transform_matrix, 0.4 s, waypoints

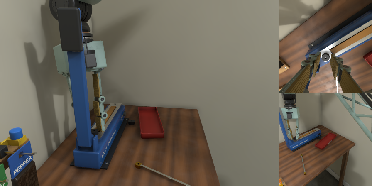R 909 -97 104, -17 15 -97, -67 -75 0, 35. Camera 692 451 400, 13 -94 -32, -99 -14 1
matrix: 0.727 -0.666 -0.168 0.909 -0.649 -0.746 0.148 -0.097 -0.224 0.001 -0.975 0.104; gripper: 0.035

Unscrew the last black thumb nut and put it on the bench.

matrix: 0.307 -0.949 -0.067 0.907 -0.926 -0.314 0.210 -0.098 -0.220 -0.002 -0.975 0.104
